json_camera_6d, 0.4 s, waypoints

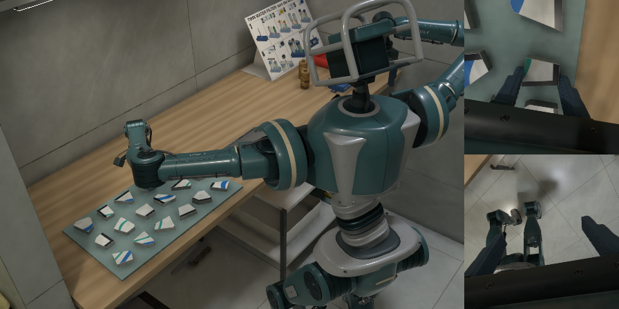R 459 -218 1550, 6 80 59, 93 -26 27, 110. L -282 93 1604, 6 81 59, -55 -47 69, 50. Base. Camera 1033, -6 -80 -59
{"right": {"position": [0.459, -0.218, 1.550], "rotation": [-0.371, -0.532, 0.761, 0.927, -0.264, 0.267], "gripper": 0.110}, "left": {"position": [-0.282, 0.093, 1.604], "rotation": [-0.836, 0.360, -0.414, -0.546, -0.468, 0.695], "gripper": 0.050}, "base": [0.000, 0.000, 0.000]}

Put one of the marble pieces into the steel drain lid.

{"right": {"position": [0.459, -0.218, 1.550], "rotation": [-0.371, -0.532, 0.761, 0.927, -0.264, 0.267], "gripper": 0.110}, "left": {"position": [-0.280, 0.079, 1.595], "rotation": [-0.852, 0.345, -0.393, -0.520, -0.479, 0.707], "gripper": 0.043}, "base": [0.000, 0.000, 0.000]}
